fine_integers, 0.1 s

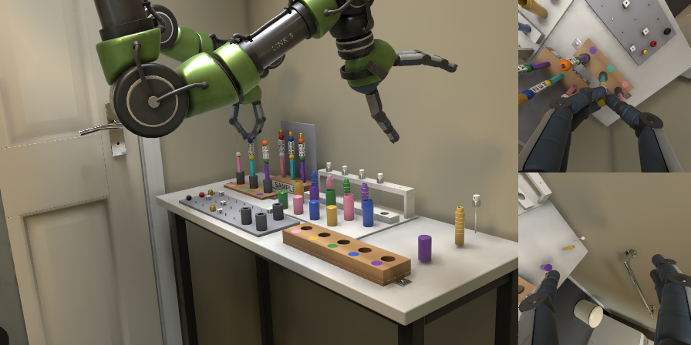R 579 -348 300, 78 -24 -58, 47 -39 79, 126, tips 0 -75 146, 12 74 147, -12 74 147. L 648 293 167, 0 0 -100, -65 76 0, 1, tips 0 9 145, 12 -7 146, -12 -11 147. Base. Camera -174 -952 416, 55 80 -24, 81 -58 -7
57852,-34822,29975,20128,11491,8277,12610,0,-7485,14559,1151,7368,14672,-1151,7368,14672,64779,29349,16653,-10875,29465,0,77,0,897,14494,1151,-660,14565,-1151,-1121,14699,0,0,0

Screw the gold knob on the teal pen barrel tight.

57844,-34817,29973,20128,11492,8276,12610,0,-7483,14560,1152,7360,14675,-1151,7360,14675,65218,29564,16703,-6041,30836,-3,0,0,20,14119,1151,-222,14375,-1152,-129,14311,-1,13,3
